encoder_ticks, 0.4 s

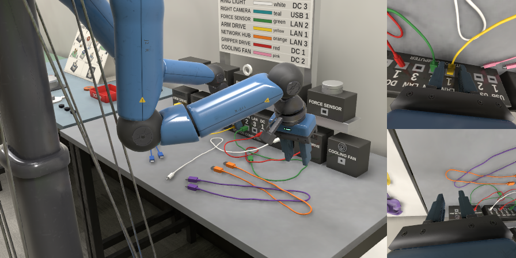R joints 28 -13 121 13 -93 -39, 392 -327 176, 34 7 -94, -22 97 -1, 34. L joints -6 27 48 -3 -50 8, 663 159 51, 42 0 -91, 0 100 0, 34. Torso joints 837. Base. Camera -410 -921 654, 58 72 -38, 76 -65 -5
2370,1904,3430,2196,990,1606,34,1974,2351,2595,2010,1479,2138,34,837,0,0,2048

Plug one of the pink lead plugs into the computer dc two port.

2371,1902,3432,2196,990,1606,34,1972,2310,2688,2013,1433,2137,34,837,0,0,2048
